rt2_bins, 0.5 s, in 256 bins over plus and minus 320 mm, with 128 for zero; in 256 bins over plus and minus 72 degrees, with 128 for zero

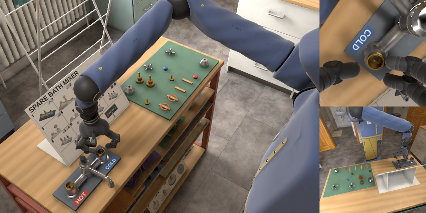R 762 132 88, -5 -2 -100, 84 55 -5, 35, tips 0 -30 160, 15 27 161, -15 27 161. Base. Camera 175 694 1192, 33 -58 -74, -88 -48 -1

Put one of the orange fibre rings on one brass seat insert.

0 118 81 137 129 127 151 185 128 128 127 128 128 128 128 128 128 128 128 128
